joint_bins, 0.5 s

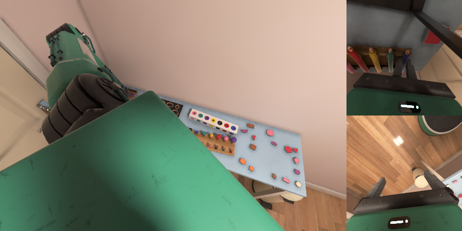R joints -36 104 -4 107 90 -48 21, 408 -559 255, 0 0 -100, 0 100 0, 110. L joints 33 80 -107 79 70 -40 140, 141 728 28, -36 27 -89, -83 -52 18, 12. Torso joints 866. Base. Head 52 57. Camera 96 56 863, 33 43 -84, 79 -62 0

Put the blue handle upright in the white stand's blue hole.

127 128 129 128 128 128 128 255 144 170 150 163 207 131 36 0 128 128 128 128 128 128
